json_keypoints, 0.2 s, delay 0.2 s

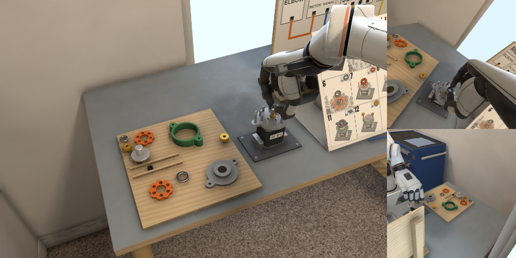R 557 -159 112, 1 4 -100, 98 -20 1, 6, tips 25 46 155, 25 84 157, 9 64 89, -15 61 80, -31 59 73. Camera 107 315 635, 65 -35 -67, -53 -85 -7
{"arm": {"points": [555.1, -164.1, 231.8, 544.1, -156.5, 111.9, 569.6, -161.8, 112.0], "thumb": [24.6, 46.5, 154.5], "index": [25.3, 84.1, 156.5], "middle": [9.3, 63.7, 88.8], "ring": [-14.7, 60.9, 79.9], "little": [-31.3, 59.2, 72.5]}}

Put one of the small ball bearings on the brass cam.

{"arm": {"points": [555.1, -164.0, 229.2, 547.1, -157.0, 109.2, 566.7, -161.0, 109.4], "thumb": [24.5, 53.5, 151.5], "index": [26.3, 77.2, 153.4], "middle": [9.3, 63.9, 89.7], "ring": [-15.1, 61.4, 79.5], "little": [-30.6, 59.1, 72.5]}}
